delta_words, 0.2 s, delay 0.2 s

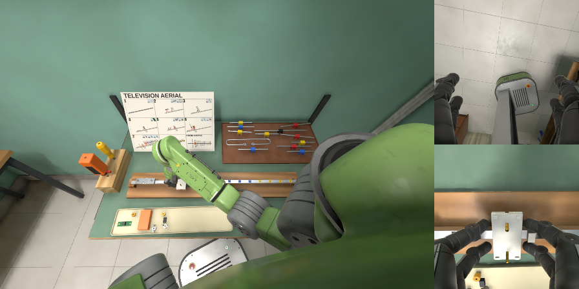R -155 701 293, 0 100 0, 100 0 2, 46, tips 19 -31 146, 18 31 146, -18 31 146, -18 -31 146. L -484 619 -311, 0 100 0, -15 0 99, 126, tips 18 74 147, 18 -74 147, -18 -74 147, -18 74 147. Base. Head -25 55. Camera 753, 0 82 57, 100 0 0

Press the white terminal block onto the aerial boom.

R up 12 open 1t500499500i500501500m500500500r500499500 L right 0 B500500500
